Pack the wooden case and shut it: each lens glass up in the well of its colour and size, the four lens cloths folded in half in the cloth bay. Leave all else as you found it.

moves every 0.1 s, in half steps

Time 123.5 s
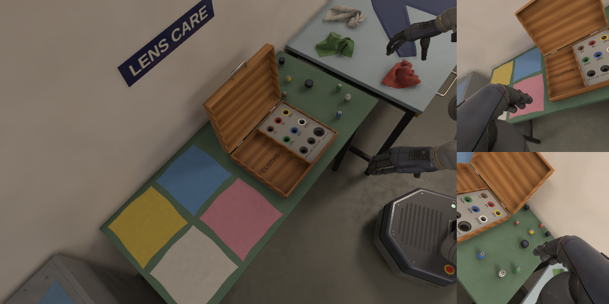C561 R637717454500600500407500537096t515488623i521606624m504606625r487607622l472604602e666712388 L594708337500600500593500463096t515512623i521394624m504394625r487393622l472396602e629717280

R503500500 L503498500
R503494500 L503494500
R503480500e498482501 L504480502e498482501
R504464502e498466501 L504464502e498466501
R504454502e498454501 L504452502e498454501
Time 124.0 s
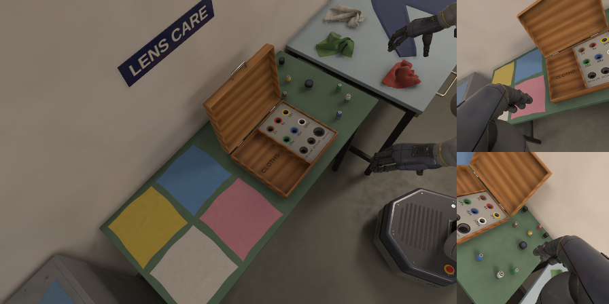C561 R637712455500600500407500537096t515488623i521606624m504606625r487607622l472604602e666708388 L594703337500600500593500463096t515512623i521394624m504394625r487393622l472396602e629713280

R503448500e500452503 L503446500e500450503
R503442500e501450504 L503442500e501448504
R503452500e500456503 L503452500e500456503
R503460500e500460500 L503460500e498462501
R503468500e499466498 L503468500e499468498
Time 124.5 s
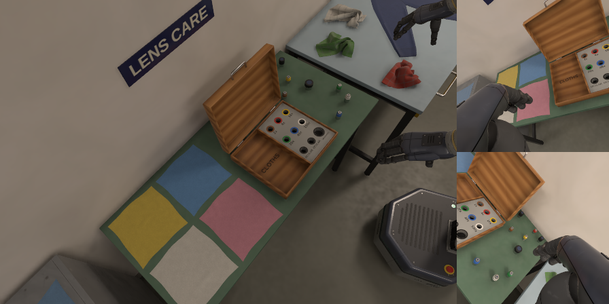C561 R637699454500600500407500537096t515488623i521606624m504606625r487607622l472604602e667695389 L594690337500600500593500463096t515512623i521394624m504394625r487393622l472396602e629700281

R503480500e499478498 L503480500e499480498
R503494500 Le499494498
hold
hold
hold
hold
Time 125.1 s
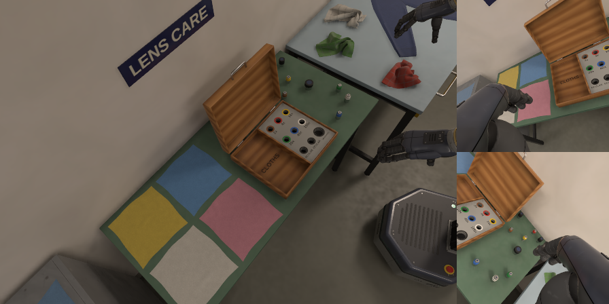C561 R637697454500600500407500537096t515488623i521606624m504606625r487607622l472604602e666692388 L594688337500600500593500463096t515512623i521394624m504394625r487393622l472396602e629697280

Re497508508
Re491522521
Re488534529
hold
hold
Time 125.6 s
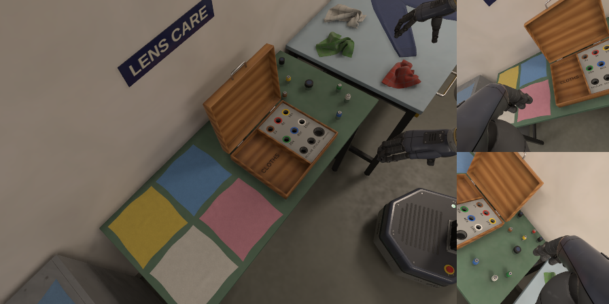C561 R637697455500600500407500537096t515488623i521606624m504606625r487607622l472604602e665697392 L594688337500600500593500463096t515512623i521394624m504394625r487393622l472396602e629697280

hold
hold
B502501499
B507502497
B513505493
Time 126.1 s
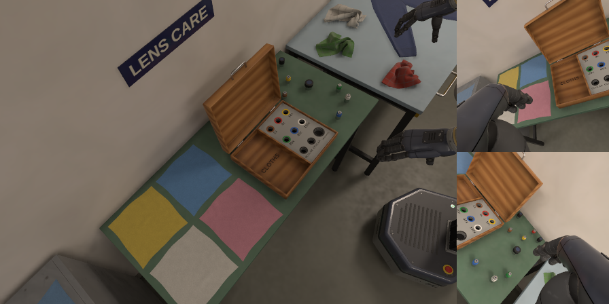C561 R637697455500600500407500538096t515488623i521606624m504606625r487607622l472604602e664697393 L593688337500600500593500462096t515512623i521394624m504394625r487393622l472396602e627697281

B520507490
B527509486
B533511484
B538513481
B543515479
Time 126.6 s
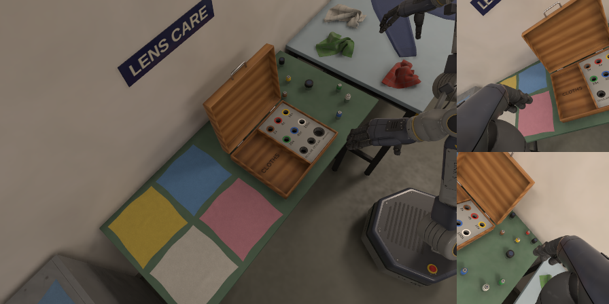C561 R625697462500600500410500543096t515488623i521606624m504606625r487607622l472604602e650697398 L573688348500600500590500457096t515512623i521394624m504394625r487393622l472396602e608697288

B547516476
B550517475
B553517474
B555518473
B556518472
